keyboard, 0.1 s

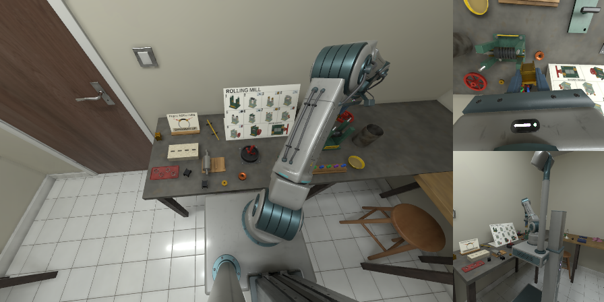R 526 529 539, 0 100 0, -98 0 -21, 28. Base. Camera 1566, 0 85 53, 100 0 0

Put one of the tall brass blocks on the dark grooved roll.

> d8 f2 e2 x28
